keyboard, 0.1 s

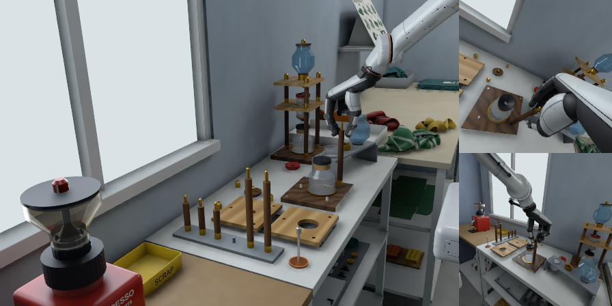R 345 381 1343, 1 100 1, -67 0 74, 22, tips 21 45 176, 34 89 179, 9 88 178, -14 57 93, -30 55 85. Base. Camera 593, -1 31 95, 100 5 0

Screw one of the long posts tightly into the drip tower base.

> q4
